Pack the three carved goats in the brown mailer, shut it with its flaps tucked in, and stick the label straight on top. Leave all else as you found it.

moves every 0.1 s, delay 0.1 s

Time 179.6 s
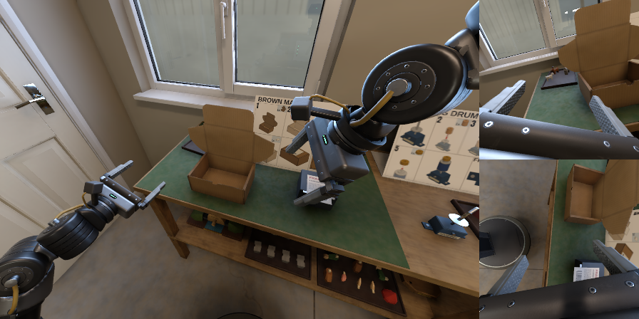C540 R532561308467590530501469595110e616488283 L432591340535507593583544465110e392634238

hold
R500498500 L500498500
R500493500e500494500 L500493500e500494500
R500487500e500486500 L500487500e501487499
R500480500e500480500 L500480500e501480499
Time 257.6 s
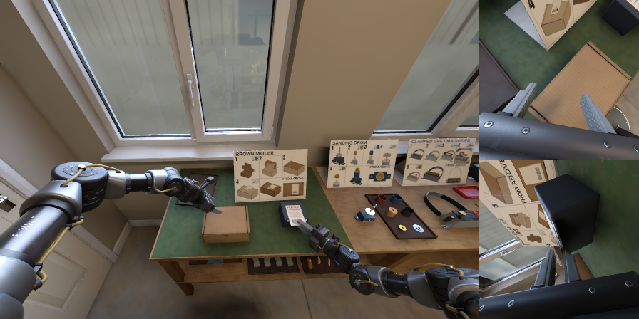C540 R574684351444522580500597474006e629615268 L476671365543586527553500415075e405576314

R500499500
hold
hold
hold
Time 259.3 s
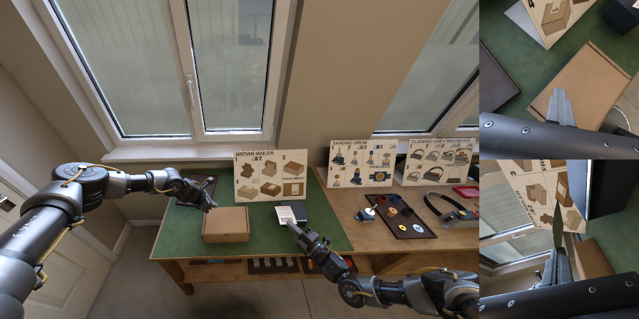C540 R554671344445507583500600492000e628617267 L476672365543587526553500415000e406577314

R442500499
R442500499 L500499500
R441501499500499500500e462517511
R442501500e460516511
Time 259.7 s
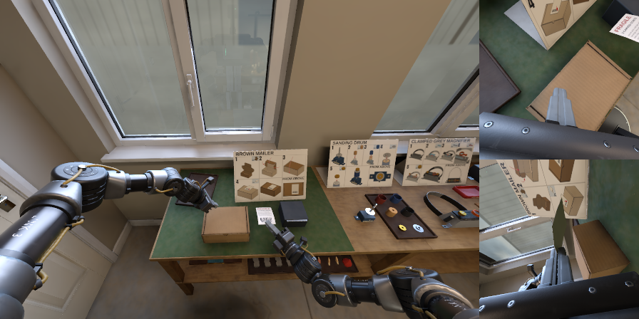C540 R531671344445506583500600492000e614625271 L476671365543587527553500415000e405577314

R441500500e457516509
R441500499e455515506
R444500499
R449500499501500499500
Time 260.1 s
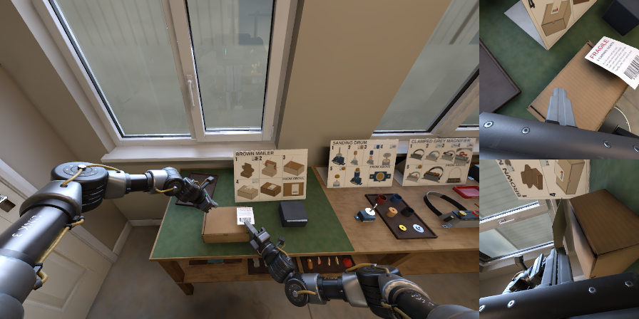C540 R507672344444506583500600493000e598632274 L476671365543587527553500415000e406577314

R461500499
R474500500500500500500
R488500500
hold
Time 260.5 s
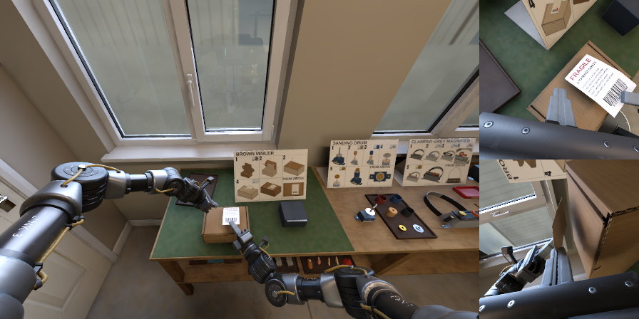C540 R493672344444506583500600493000e584635275 L476671365543586527553500415000e406577314

R500500499
hold
hold
R500503500 L505502500
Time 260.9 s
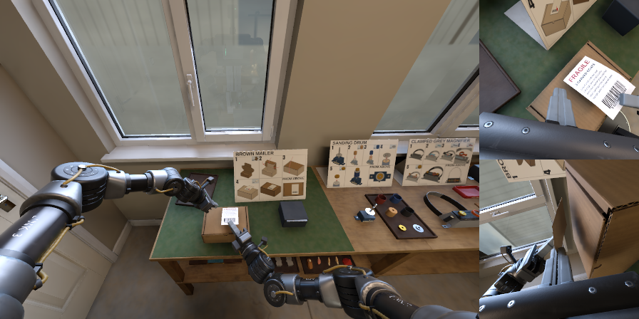C540 R493672344444506583500600493000e582636275 L476671365543586527553500415000e405577314

R500506500499500500500 L511504501
R501510500498500500500 L521507501500500501500
R501513499497500500500 L527510502
R501516499496500500500 L532512501
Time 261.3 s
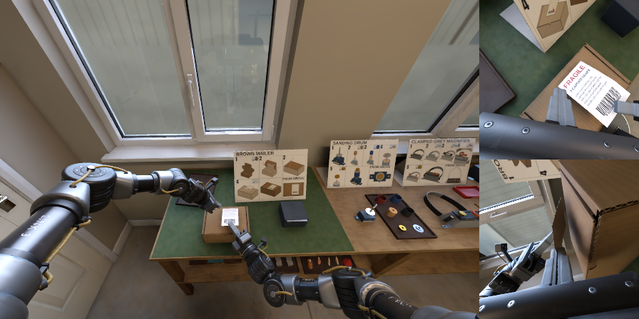C540 R493675344444508583500600491000e581636274 L483674366542587526553500415000e412579315

R500515499496499500500 L531513502
R500511500497499499500 L524513501
R499507500 L515513501
R500504500499500500500 L507513500
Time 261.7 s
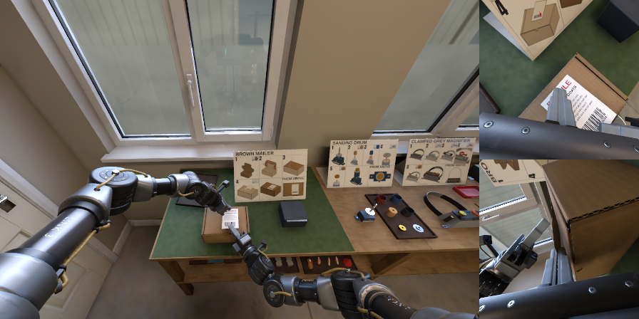C540 R493680344443512582501599487000e580637273 L493679366542587526553500415000e422584316

R499501499 L502513499
L500510500
L499507500
hold
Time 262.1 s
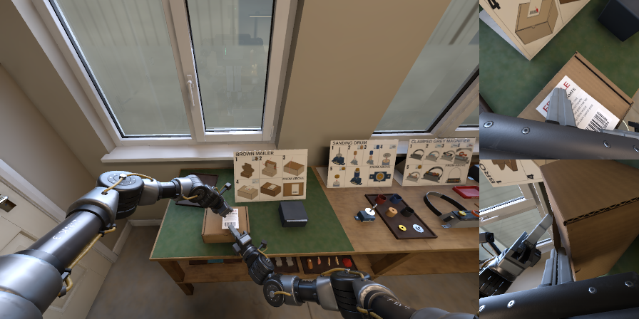C540 R493681344444512582501599486000e580637273 L494682366542587527553500415000e424586316

hold
hold
R500500501
hold
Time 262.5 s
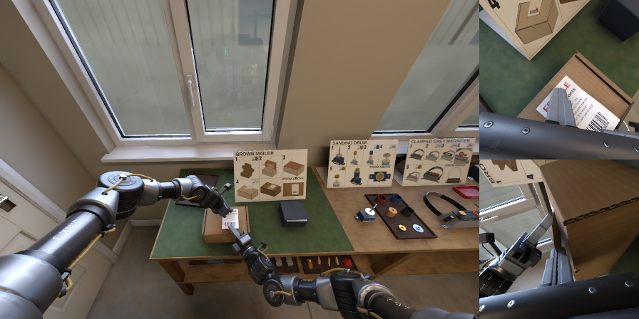C540 R493681344444512582501599486000e580637273 L494683366542587527553500415000e424586316

R500500501
hold
R500501501500500500510
R500500500500500500509
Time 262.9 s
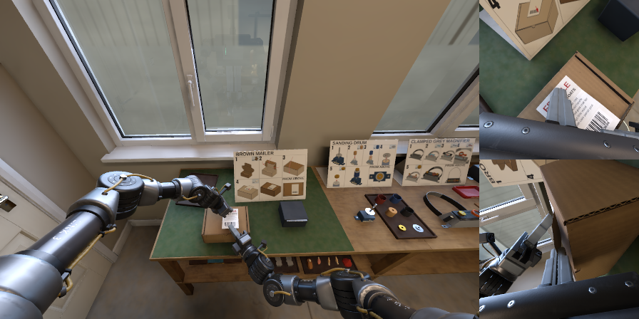C540 R493681344444512582501599486000e580637273 L494683366542587527553500415000e424587316

R500500499
hold
R500500497
R500499493500501500500
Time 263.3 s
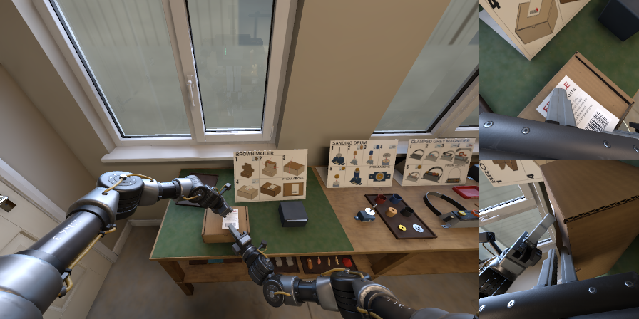C540 R493680344444512582501599486008e580637273 L494683366542587527553500415000e424587316

R501498487
R503497481
R507496480
R515494485
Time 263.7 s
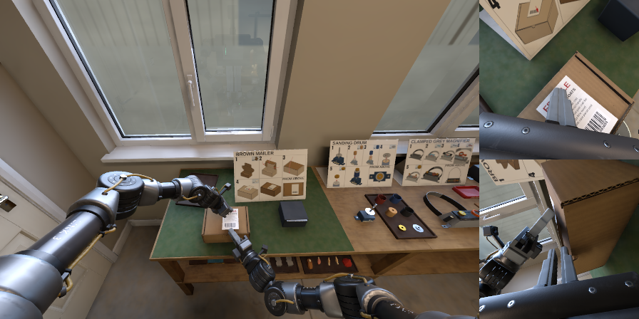C540 R493679337444512582500599486008e582638271 L494683367542587527553500415000e424587316

R522493492
R526492496
R528492498 L499504500
R528492498e528490502 L499499500
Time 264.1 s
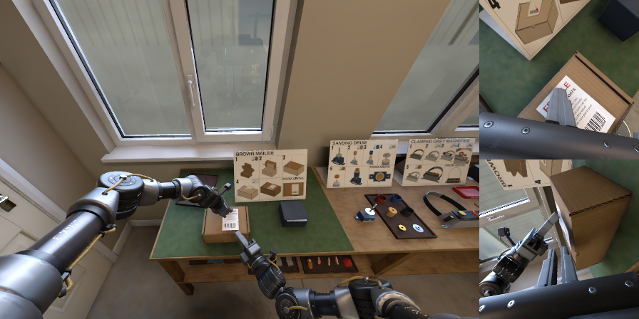C540 R504676334444512582501599486008e594636268 L494683366542587527553500415000e424587316

R528492498 L500495496
R528491497 L500491488
R528491496500500500500 L500491480
R527491496 L501497476
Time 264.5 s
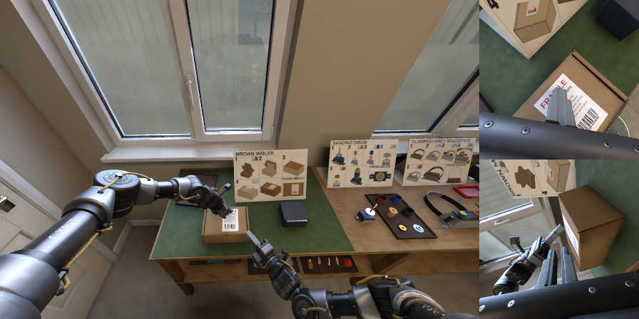C540 R513673332444512582501599486008e602633268 L493681363542587526553500415000e422585315

R526491497 L501505479
R524493498 L501512487
R520495499 L500512495
R511497499 L500508499
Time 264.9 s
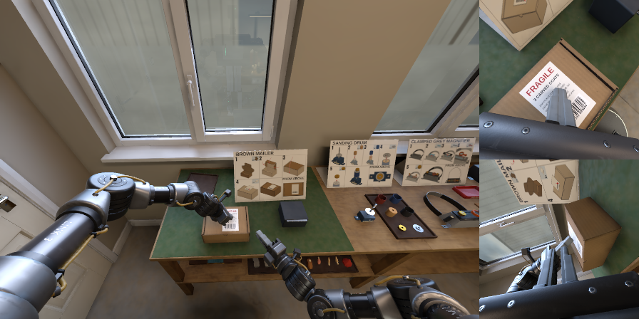C540 R524670331444512582501599486008e612629267 L494683356542587527553500415000e418586315

R504499499 L500505499
R500500500
hold
hold
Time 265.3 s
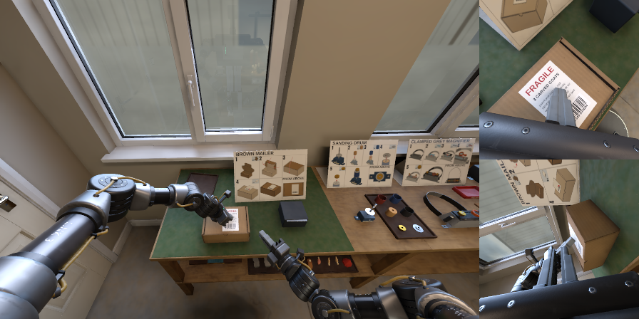C540 R526669331444512582501599486008e615627266 L494683357542587527553501415000e419587315

L500504499
L500500499
L500495495
L500491489
L500491482
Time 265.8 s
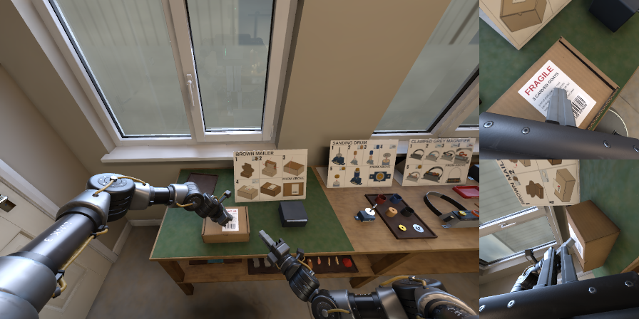C540 R526669331444512582501599486008e615627266 L494682355542587527553500415000e418587314

L501498477
L501504477
L501511486
L500512494
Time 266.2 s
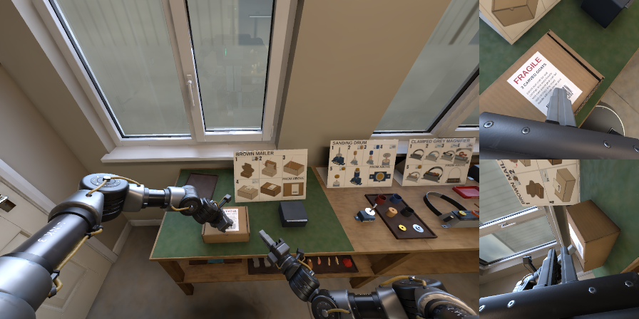C540 R526669331444512582501599486008e615627266 L494682347542587527553500415000e414588313

L500508499
L500505499
hold
hold
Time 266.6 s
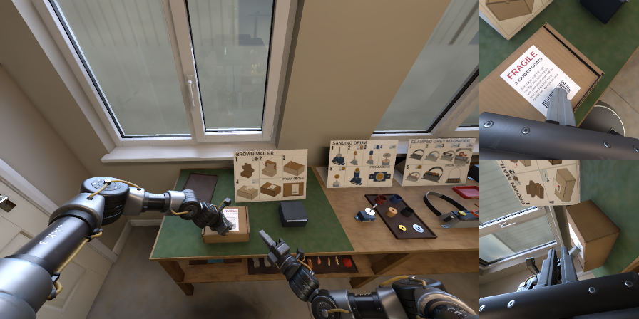C540 R526669331444512582501599486008e615627266 L494683347542587527553501415000e414589313

hold
L500503499
L500498499
L500492499
L500486500
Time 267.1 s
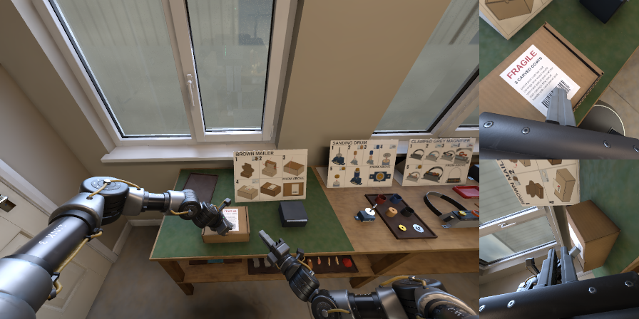C540 R526669331444512582501599486008e615627266 L494683346542587527553500415000e414588313

L500486500
L500491500
hold
hold
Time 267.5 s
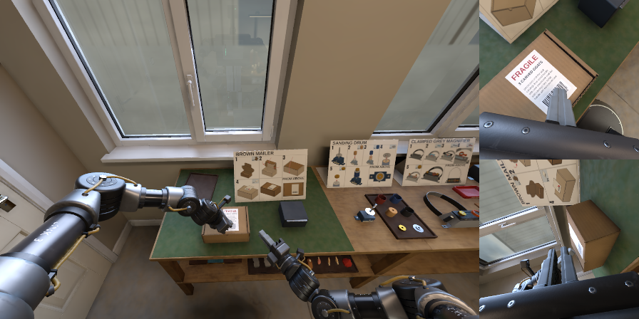C540 R526669331444512582501599486008e615627266 L494678346542587527553500415000e413585314

hold
R502499499500500500540 L493497498500500500540
R505497499500500500540 L484493497500500500540
R508495498500500500540 L470486495500500500540
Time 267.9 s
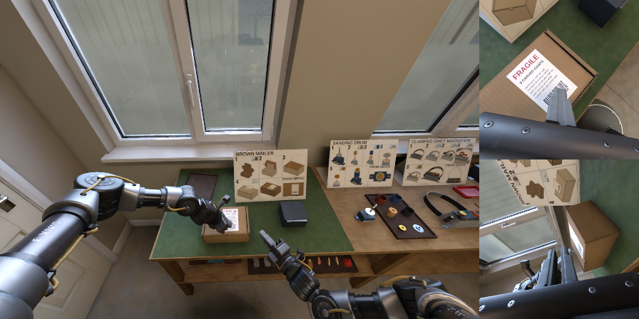C540 R526669331444512582501599486011e615627266 L492678346542587527553500415000e412585313

R511493497500500500540e511492502 L459480493500500500540
R513491497500500500527 L450477491500500500540e453475487
R513491497 L448477490500500500529
R513492497 L449477491
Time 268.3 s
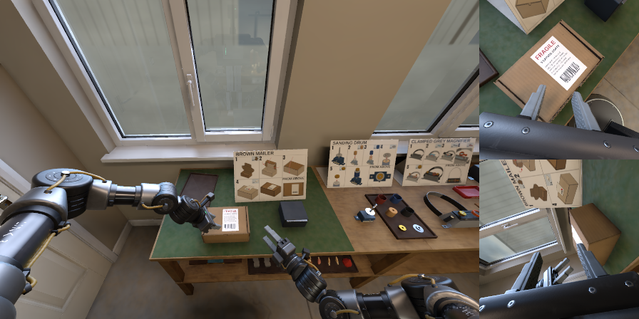C540 R531666330444512582501599486059e621624266 L473669342542587527553501415059e393575308

R513492497 L453478492
R510493498 L464483494
R507496499 L476489495
L488494498
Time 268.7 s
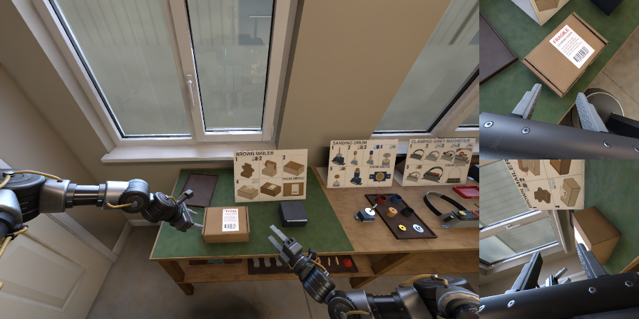C540 R535663329444512582501599486059e624621265 L459662340542587527554501416060e381570302

R502500500
R501500500
hold
hold
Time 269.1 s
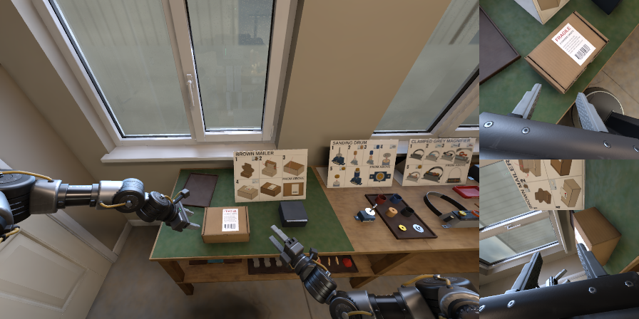C540 R536663329444512582501599486059e625621265 L457661339542587527553501415060e378568300

hold
hold
hold
hold
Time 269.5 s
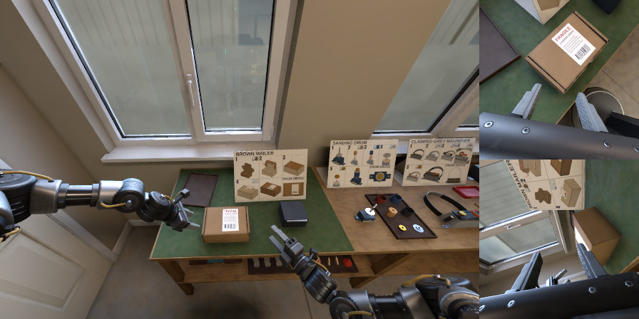C540 R536663329444512582501599486059e625621265 L457661340542587527553500415060e378568300

hold
hold
hold
hold
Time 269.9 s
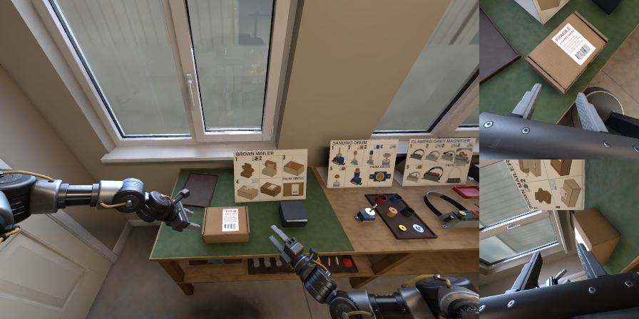C540 R536663329444512582501599486059e625621265 L457661340542587527553500415060e378568300

done
